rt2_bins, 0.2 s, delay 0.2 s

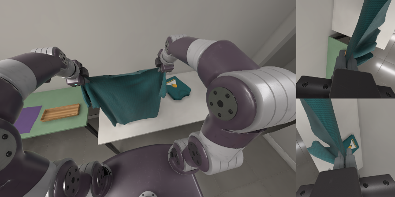R 473 -195 1502, 56 0 -83, 83 0 56, 6. L 473 193 1502, 56 0 -83, -83 0 -56, 7. Base. Camera 15 -17 1861, 60 -14 -79, -23 -97 0

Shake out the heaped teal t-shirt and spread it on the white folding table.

0 108 127 118 128 140 128 242 108 128 118 128 141 128 243 128 128 128
